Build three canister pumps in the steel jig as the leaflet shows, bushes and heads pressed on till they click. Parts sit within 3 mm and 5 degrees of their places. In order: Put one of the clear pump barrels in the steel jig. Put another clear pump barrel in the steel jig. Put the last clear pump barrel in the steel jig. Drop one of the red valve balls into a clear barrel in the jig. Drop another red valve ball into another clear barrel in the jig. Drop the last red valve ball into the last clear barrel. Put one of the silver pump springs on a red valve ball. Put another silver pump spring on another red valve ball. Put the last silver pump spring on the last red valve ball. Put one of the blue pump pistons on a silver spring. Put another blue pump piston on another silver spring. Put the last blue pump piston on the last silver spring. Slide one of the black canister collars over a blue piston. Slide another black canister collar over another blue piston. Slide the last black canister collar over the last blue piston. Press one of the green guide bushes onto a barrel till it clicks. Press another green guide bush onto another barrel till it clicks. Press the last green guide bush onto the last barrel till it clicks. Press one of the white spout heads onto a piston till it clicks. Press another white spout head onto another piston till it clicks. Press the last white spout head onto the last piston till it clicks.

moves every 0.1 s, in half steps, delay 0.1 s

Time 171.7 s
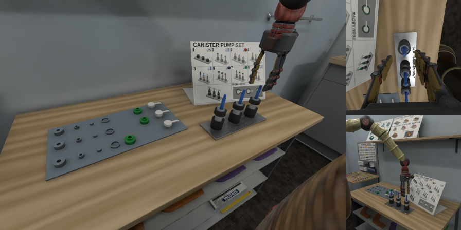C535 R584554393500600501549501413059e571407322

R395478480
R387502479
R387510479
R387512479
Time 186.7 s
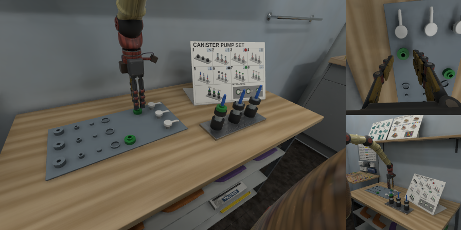C535 R465584389500600500549500413052e503439325

R503504499
R502514501
R503528499
R503536499
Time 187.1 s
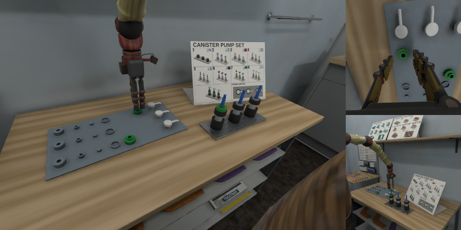C535 R465586390500600500549500413052e503442326

R503532499
R502518501
R503506499
hold
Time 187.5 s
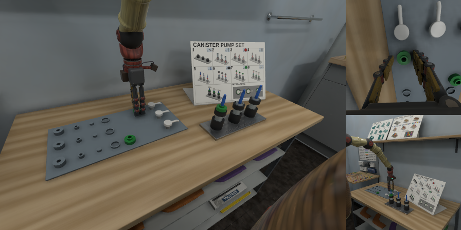C535 R465593390500600500549500413052e502446326

hold
R503496497500500500474
hold
hold
hold
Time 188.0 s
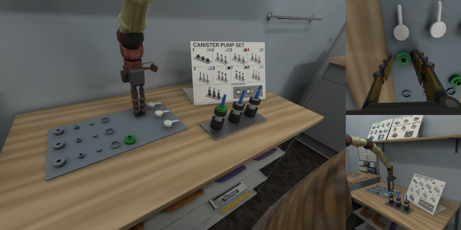C535 R465593390500600500549500413052e502446326

hold
hold
hold
hold
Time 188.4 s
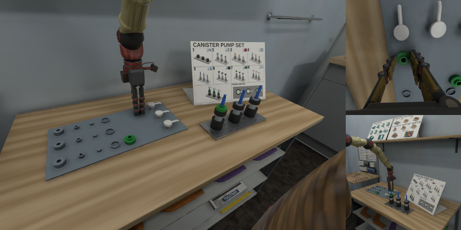C535 R465593390500600500549500413036e502446326

hold
hold
hold
hold
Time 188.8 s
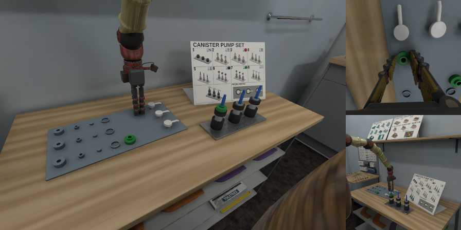C535 R465593390500600500549500413036e502446326

R503494499
R503484499
R505468498
R519444495
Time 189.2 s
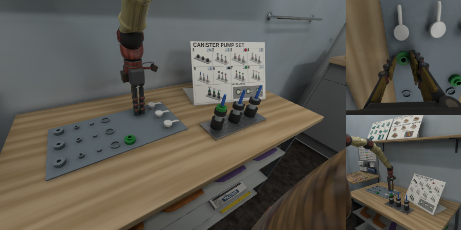C535 R465591390500600500549500413035e503444326

R540428493
R567430492
R590446489
R601458488
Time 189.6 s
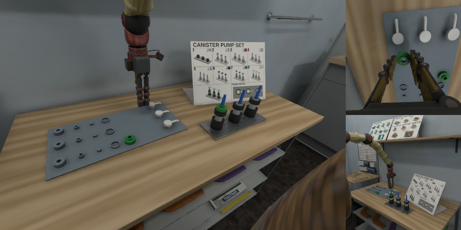C535 R475578388500600501549501413035e511429324

R602462486
R601464488
R602464486
R603464488
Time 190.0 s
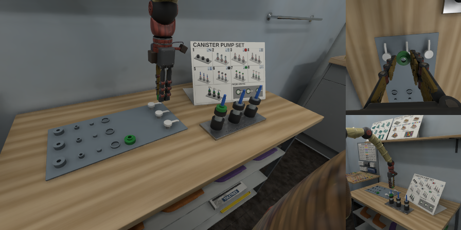C535 R499570386500600500549501413035e523418323

R604464487
R604462487
R603462488
R603464488
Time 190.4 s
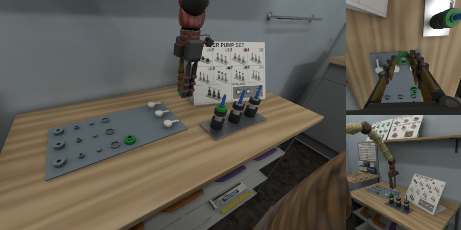C535 R517564384499600500549501413035e536409321

R604464487
R602464486
R601462488
R601464488
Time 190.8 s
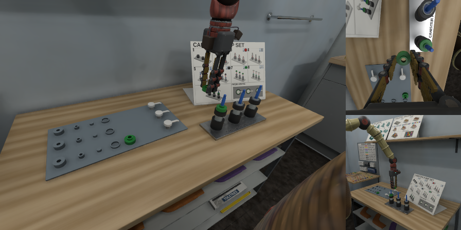C535 R539557382499600500549501413035e548402318

R601464488
R593468488
R579476489
R552496492
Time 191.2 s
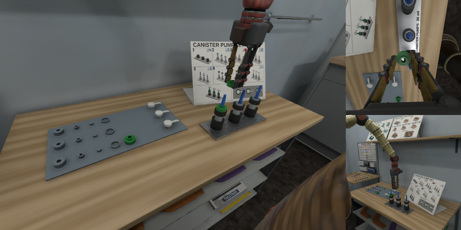C535 R559550380499600500549501413035e559397314

R524512495
R505512498
hold
hold
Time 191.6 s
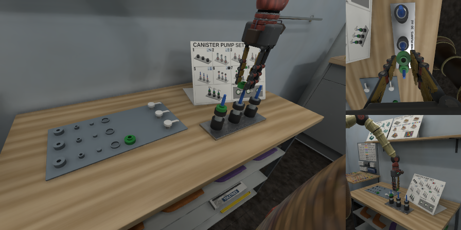C535 R564552380500600500549500413035e561399315

hold
hold
hold
R509502504
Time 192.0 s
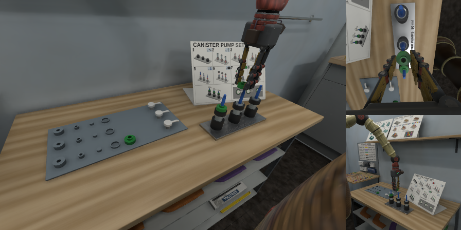C535 R564552379500600500549500413035e561399315

R519506511
R522518510
R516528507
R508534501
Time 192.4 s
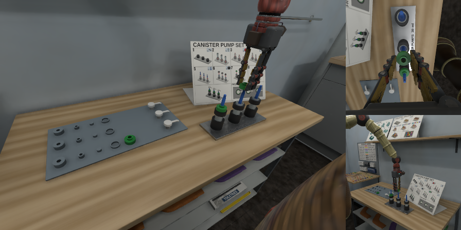C535 R568555381500600500549500413035e563403318

R501532498502500501500
R498534499499500508500
R501538498494500513500
R503534499493500510500
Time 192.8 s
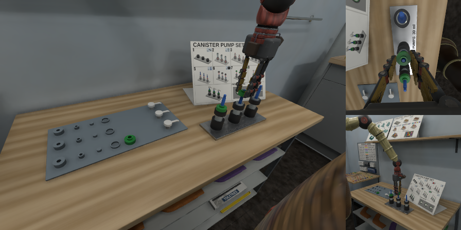C535 R569564382495600498549500413035e566409323

R503524499498500505500
R499514497
R497506497
R495504496501498498500
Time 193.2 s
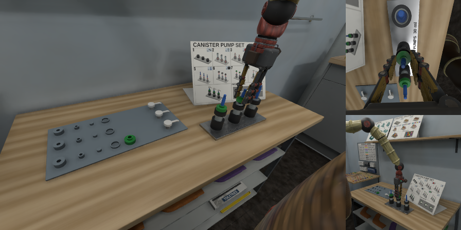C535 R569569382493600496549500413035e567413324

R495506496502498495500
R496508494505500489500
R497508497507502488500
R497510497506500492500
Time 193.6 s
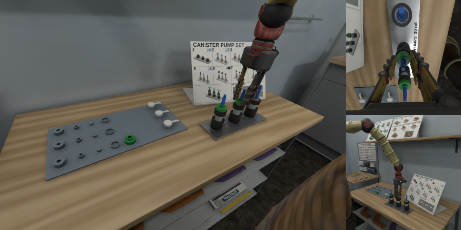C535 R569571382498600499549500413035e564413324

R498514495
R500522496
R500526496
R501528494
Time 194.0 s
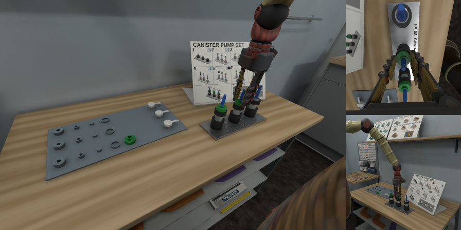C535 R568571382500600500549500413036e564414325

R501526494
R500518496
R500506496
R500496496
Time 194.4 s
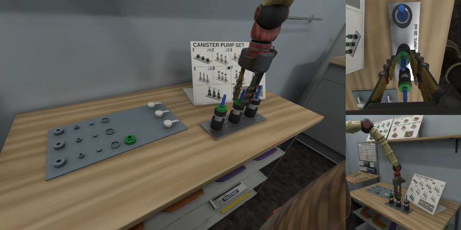C535 R568571382500600500549500413035e564414325

R500488496
hold
R500488496
hold
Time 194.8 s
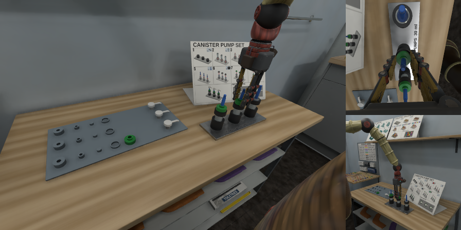C535 R568570382500600500549500413035e564412324

hold
hold
hold
R497496497
hold
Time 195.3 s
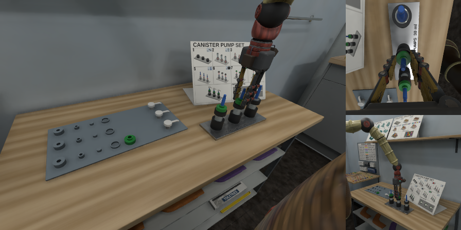C535 R568570382500600500549500413035e564412324

hold
hold
R499502497
R499506497500500500516
R499506497
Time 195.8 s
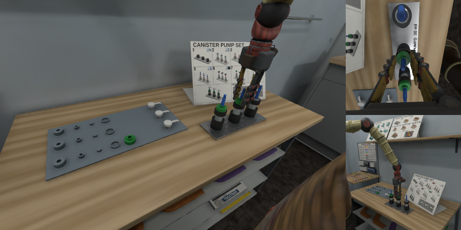C535 R568571382500600500549500413035e564413324

hold
R497498497
hold
hold
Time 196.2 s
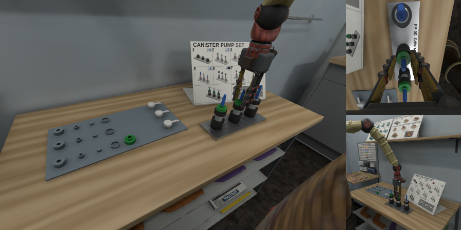C535 R568571382500600500549500413044e564413324

hold
hold
R499494497
R499482497
R499462497
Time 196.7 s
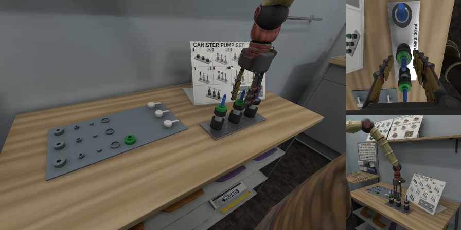C535 R568571382500600500549500413052e563412324

R497432497
R490410493
R467408486
R442426477
